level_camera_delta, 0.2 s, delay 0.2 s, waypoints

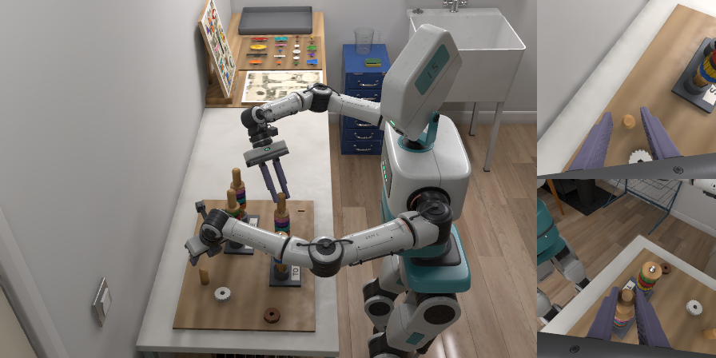R -2 1082 1279, 30 76 -57, -89 1 -46, 26. L -251 1211 1158, -29 88 37, 79 0 61, 47. Base. Camera 1335, -2 62 78, 100 4 0

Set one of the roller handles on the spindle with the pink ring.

R500504500500501500474 L500500500500500500500 B500500500
